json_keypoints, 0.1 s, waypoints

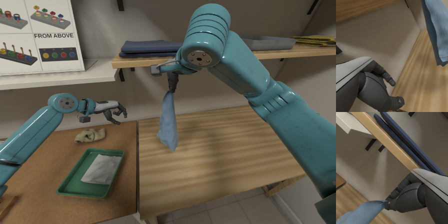R 504 -108 449, 26 0 -97, 97 1 26, 0, tips 12 43 125, 16 52 126, 6 45 63. L 597 120 264, 5 -29 -95, -68 69 -25, 17, tips 15 -25 124, 16 -69 125, 6 -44 74. Base. Head -12 38. Camera 147 -18 631, 77 -16 -62, -21 -98 0
{"right": {"points": [472.5, -108.4, 564.9, 494.2, -108.1, 446.5, 513.5, -107.9, 451.7], "thumb": [11.9, 43.1, 124.8], "index": [16.4, 52.5, 125.9], "middle": [6.4, 44.7, 62.8]}, "left": {"points": [591.4, 155.3, 379.0, 584.7, 132.7, 259.9, 609.8, 107.4, 269.0], "thumb": [15.2, -24.7, 124.5], "index": [15.6, -69.0, 125.3], "middle": [6.3, -43.8, 74.4]}, "base": [0.0, 0.0, 0.000], "head": [-0.209, 0.664]}

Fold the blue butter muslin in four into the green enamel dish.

{"right": {"points": [471.2, -107.0, 565.1, 493.5, -107.4, 446.8, 512.7, -107.3, 452.1], "thumb": [19.3, 75.3, 109.0], "index": [23.8, 18.9, 107.6], "middle": [6.4, 44.7, 62.7]}, "left": {"points": [601.9, 154.6, 364.4, 578.1, 117.0, 251.5, 605.5, 93.7, 259.5], "thumb": [15.2, -24.6, 124.5], "index": [15.5, -69.1, 125.2], "middle": [6.2, -43.9, 74.6]}, "base": [0.0, 0.6, 0.000], "head": [-0.212, 0.664]}
